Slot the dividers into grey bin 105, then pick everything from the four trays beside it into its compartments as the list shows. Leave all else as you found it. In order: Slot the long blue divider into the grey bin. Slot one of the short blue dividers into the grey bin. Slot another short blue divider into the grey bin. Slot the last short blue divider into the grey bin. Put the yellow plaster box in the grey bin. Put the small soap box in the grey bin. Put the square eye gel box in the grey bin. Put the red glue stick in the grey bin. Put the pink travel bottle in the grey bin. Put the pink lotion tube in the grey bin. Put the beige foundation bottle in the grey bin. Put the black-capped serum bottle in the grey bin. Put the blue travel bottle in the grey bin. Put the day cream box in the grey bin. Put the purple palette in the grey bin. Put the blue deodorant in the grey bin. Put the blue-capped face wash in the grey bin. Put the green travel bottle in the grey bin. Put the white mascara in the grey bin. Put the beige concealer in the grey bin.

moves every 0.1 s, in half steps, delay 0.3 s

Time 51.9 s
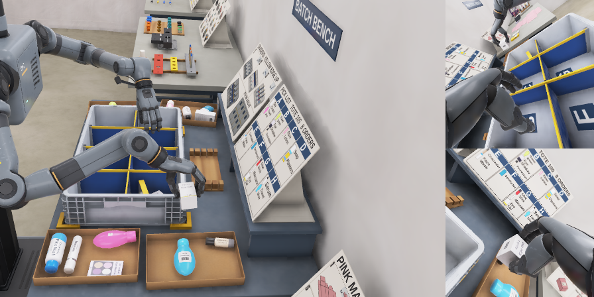C532 R488701509525596487596478519041t516517624i526574625m506575625r485575621e375691478 L445707617503600494459507591077t517500624i528407625m506406625r483407621e366668696

R425504570500512498500 L465502623503514503500
R425504572500512498500 L467500624503514503500
R425502572500512498500 L467500624503514503500
R425502572500512498500 L465502623503514503500
R425504570500510498500 L465502623503514503500
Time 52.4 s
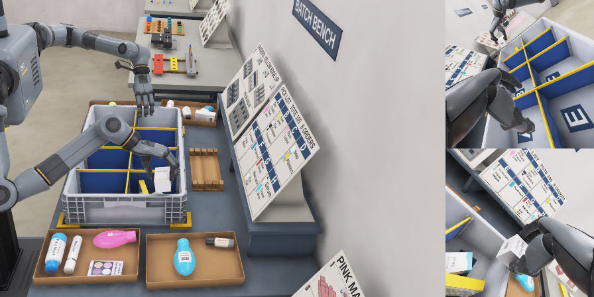C532 R470702526527595484596474509041t516517624i526574625m506575625r485575621e366698483 L437706646502600496470504595077t517500624i528407625m506406625r483407621e351658703

R425502570500510498500 L465502623503516503500e474474505
R425502572500512498500 L465502623503516503500e479476504
R425502572498512498500 L465504623504514501500e489486502
R425502572498512498500 L465518621504514501500e492496500
R425504572498512498500e484524562 L467540614503512503500
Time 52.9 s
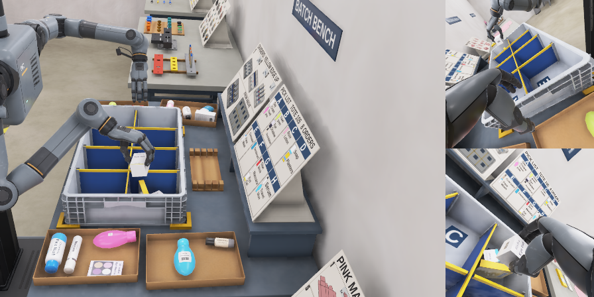C532 R450701544529594482595470498041t516517624i526574625m506575625r485575621e360704492 L427706678500600498484502599077t517500624i528407625m506406625r483407621e340649706

R430508569500510498500e455528582 L474568591503510503500
R435510564500510500500e444522580 L482590566502508500500
R451516549498506500500e462510551 L488588538502504500500
R469518530498504500500 L494568517
R487514512 L499536504
